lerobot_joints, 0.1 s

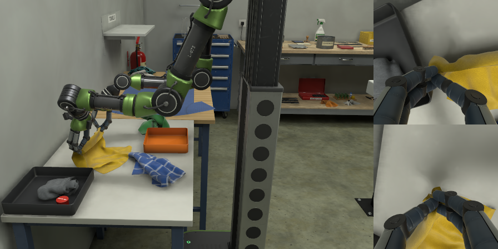R joints -9 -1 96 13 -45 156, 559 -134 98, 20 0 -98, -88 -43 -18, 0, tips 0 -5 145, 12 4 146, -12 5 147. L joints -6 17 77 36 -97 68, 586 105 104, 22 0 -98, -45 -89 -10, 0, tips 0 2 143, 12 -5 146, -12 -3 146. Torso joints 749. Base. Camera 164 1305 686, 0 -93 -37, -100 -1 1
{"right_j1.pos": -8.8, "right_j2.pos": -1.3, "right_j3.pos": 95.9, "right_j4.pos": 13.1, "right_j5.pos": -45.0, "right_j6.pos": 156.3, "right_grip.pos": 0, "right_thumb_x.pos": 0.0, "right_thumb_y.pos": -4.8, "right_thumb_z.pos": 144.7, "right_index_x.pos": 11.5, "right_index_y.pos": 4.0, "right_index_z.pos": 146.4, "right_middle_x.pos": -11.5, "right_middle_y.pos": 5.2, "right_middle_z.pos": 147.0, "left_j1.pos": -6.3, "left_j2.pos": 17.0, "left_j3.pos": 77.2, "left_j4.pos": 35.6, "left_j5.pos": -96.9, "left_j6.pos": 68.1, "left_grip.pos": 0, "left_thumb_x.pos": 0.0, "left_thumb_y.pos": 2.1, "left_thumb_z.pos": 142.9, "left_index_x.pos": 11.5, "left_index_y.pos": -5.5, "left_index_z.pos": 145.9, "left_middle_x.pos": -11.5, "left_middle_y.pos": -3.0, "left_middle_z.pos": 146.5, "t1.pos": 748.5, "forward.pos": 0.0, "left.pos": 0.0, "turn_left.pos": 0.0}

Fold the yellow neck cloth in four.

{"right_j1.pos": -9.4, "right_j2.pos": -3.2, "right_j3.pos": 97.6, "right_j4.pos": 12.1, "right_j5.pos": -47.0, "right_j6.pos": 158.6, "right_grip.pos": 0, "right_thumb_x.pos": 0.0, "right_thumb_y.pos": 14.4, "right_thumb_z.pos": 133.8, "right_index_x.pos": 11.5, "right_index_y.pos": -12.4, "right_index_z.pos": 138.2, "right_middle_x.pos": -11.5, "right_middle_y.pos": -11.7, "right_middle_z.pos": 138.1, "left_j1.pos": -6.7, "left_j2.pos": 15.9, "left_j3.pos": 78.0, "left_j4.pos": 35.5, "left_j5.pos": -100.0, "left_j6.pos": 67.8, "left_grip.pos": 0, "left_thumb_x.pos": 0.0, "left_thumb_y.pos": -13.9, "left_thumb_z.pos": 133.6, "left_index_x.pos": 11.5, "left_index_y.pos": 8.5, "left_index_z.pos": 138.7, "left_middle_x.pos": -11.5, "left_middle_y.pos": 13.2, "left_middle_z.pos": 138.4, "t1.pos": 748.5, "forward.pos": 0.3, "left.pos": 0.0, "turn_left.pos": 0.0}
